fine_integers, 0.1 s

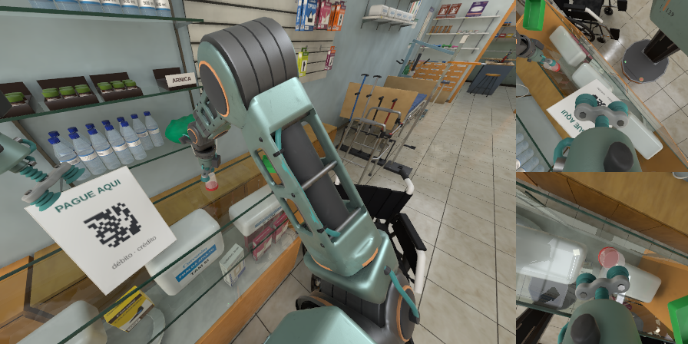R 609 -268 1096, 22 -1 -98, 58 -80 14, 40. L 471 29 1309, -8 -38 -92, -56 78 -27, 40. Camera 113 -59 1498, 57 -54 -61, -69 -73 0
60942,-26779,109551,28920,9519,3137,4000,47096,2899,130947,8321,-27874,5093,4000

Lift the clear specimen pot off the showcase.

61879,-26688,108632,29572,9878,859,4000,47130,2847,130936,8316,-27869,5083,4000
